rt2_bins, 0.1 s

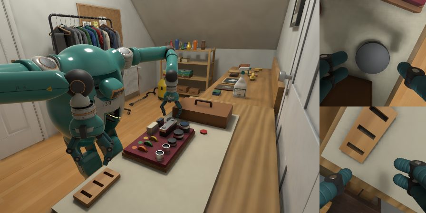R 379 -332 163, 0 0 -100, 78 62 0, 54, tips 0 -36 145, 12 35 146, -12 35 146. L 335 279 59, 0 0 -100, -96 -27 0, 65, tips 0 41 146, 12 -40 147, -12 -40 147. Base. Camera 775 -608 508, -47 80 -37, 87 50 -2

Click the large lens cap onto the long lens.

0 128 128 128 128 128 128 146 128 128 128 128 128 128 128 128 128 127 129 121 128 128 128 124 128 128 128 128 128 128 128 128 128 128 128 128
